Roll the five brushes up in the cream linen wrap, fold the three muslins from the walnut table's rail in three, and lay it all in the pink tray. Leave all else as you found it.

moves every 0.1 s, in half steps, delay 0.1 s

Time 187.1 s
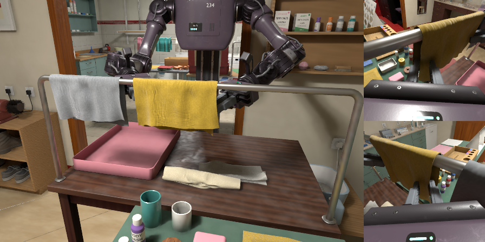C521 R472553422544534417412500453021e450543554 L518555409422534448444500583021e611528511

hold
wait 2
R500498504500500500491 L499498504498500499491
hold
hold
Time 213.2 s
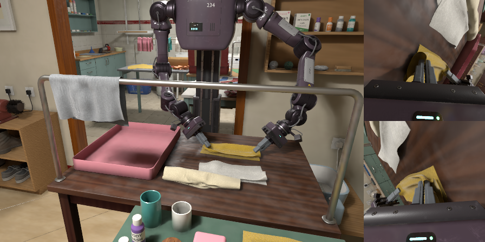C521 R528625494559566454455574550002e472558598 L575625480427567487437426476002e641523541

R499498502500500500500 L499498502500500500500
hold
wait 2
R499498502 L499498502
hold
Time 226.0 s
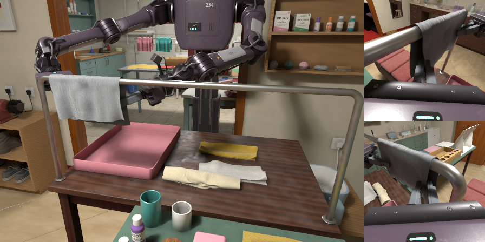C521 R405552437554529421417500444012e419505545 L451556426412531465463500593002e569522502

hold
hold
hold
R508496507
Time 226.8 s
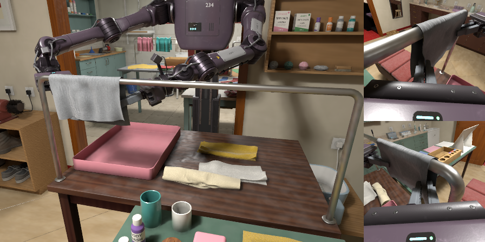C521 R405552437554529421417500444012e419504545 L451556426412531465463500593002e568522502

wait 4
L507498503
hold
hold
hold
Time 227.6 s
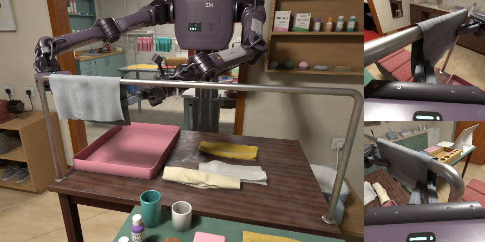C521 R405552437554529421417500444012e419504545 L451556426412531465463500593002e569522502

L503496503
hold
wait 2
R514490518e488524525 L508488514500498500500
R518480530e476548557 L510476525500494500500
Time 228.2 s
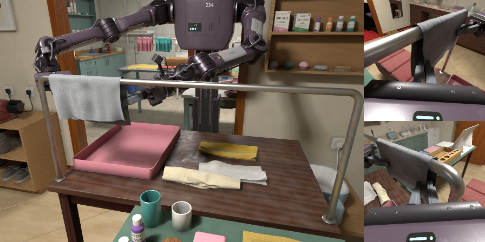C521 R405552437554529421417500444012e419504545 L451556426412531465463500593002e569522502

R516468547501502503500 L514466537501490498500
R517458556503502503500 L515458546501488498500
R520450559 L518452549501490498500
R523446558501500503500 L518444549501490498500e529504502
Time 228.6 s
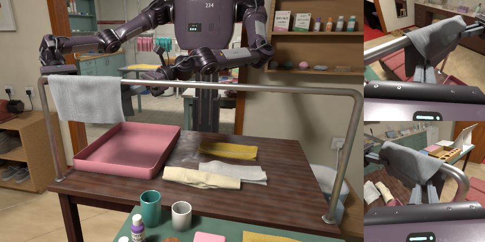C521 R407546445552531421416500445012e413517562 L453549433415532459457500590002e578527504

R522446555503502503500 L518442549503492499500e526498499
R520442555502502501500 L516440549
R520442555500502500500 L513438550500496500500
R517444556 L514438552
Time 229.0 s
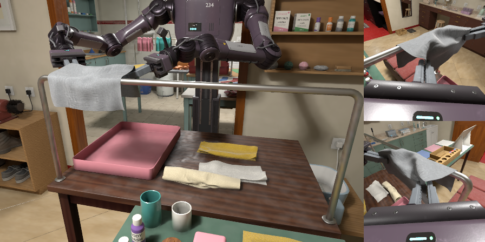C521 R411535457550534420415499447012e411522578 L457536444417533455452500588002e585528504

R519444558500500500500 L516440555501498498500
R519444558 L517444556
R519446558 L517446558
R519450558 L517448558
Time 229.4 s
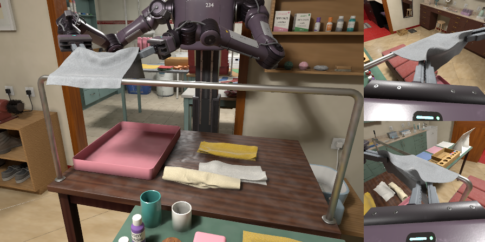C521 R414522469549534420415499448012e409522590 L460523456419534453450500587002e588527504

R518462560503498499500e495490541 L517456558502500501500e503496497
R518478560505498498500e494484545 L518472560504502500500e503498499
R516504560510496495500e496482545 L520496561509504499500e506510507
R516528560514492492500e495478547 L520522561515506499500e511518515
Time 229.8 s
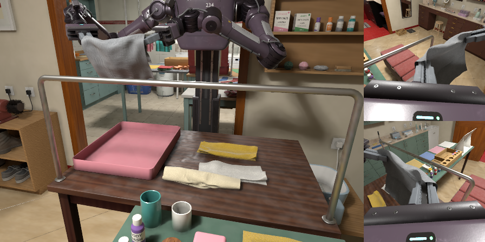C521 R417514482550535421415501447012e409521600 L463515469418535454451499587002e589527504

R517546558516492491500e497476548 L519542558519508501500
R514554554519492490500e494470543 L518554554522508500500
R512560543519492490500e492472527 L517562545522508500500
R508568529519492490500 L513568533523508502500
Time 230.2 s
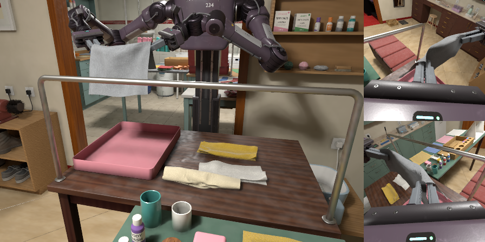C521 R420524495557541428419514444012e409516611 L467523482416541464455487588002e593532509

R506574519519492488500 L509574521525506503500
R503576514520494486500 L506578513525506501500
R505578510520494486500 L505580510523508502500
R505578510519494488500 L505580510523508502500
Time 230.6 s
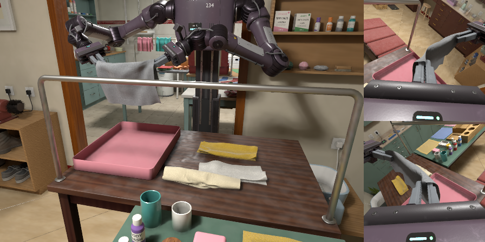C521 R421540499565545438424530442012e407513611 L468539487414545476460470587002e598538515

R503574508519494490500 L506578507523506502500
R502576505518492492500 L505578504519506501500
R500576500515492495500 L503578499517508500500
R500576496512494496500e496510437 L501578492515508499500
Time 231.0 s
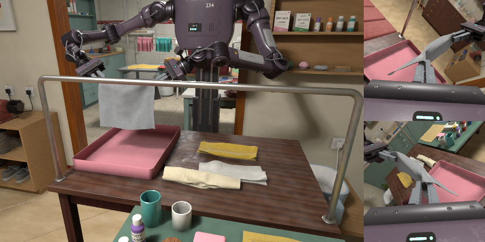C521 R421558500572547449431545443012e404510603 L468557488413547489466455583002e599541520

R502568494510494495500e500508438 L501566492511506500500
R501556496510494497500e503504441 L502554494509504499500
R503540499507496498500e503504452 L503540497507504498500
R504526501504498500500e502506462 L503526497
